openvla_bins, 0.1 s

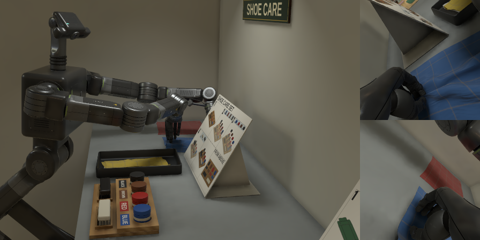R -46 87 1933, -1 96 28, -18 -28 94, 30, tips 15 24 124, 21 69 125, 4 69 125, -13 70 122, -27 72 109. L 146 101 1927, 0 97 24, -18 -23 96, 1, tips 16 -43 121, 21 -57 124, 4 -60 124, -13 -57 122, -28 -60 109. Base. Camera 602, 0 -97 -25

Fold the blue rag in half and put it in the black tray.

128 128 128 128 128 128 100 128 128 128 128 128 128 128 128 128 128 129 128 128 129 128 128 128 127 128 128 128 1 128 125 126 128 130 127 128 129 127 128 129 128 128 128 128 128 128 128
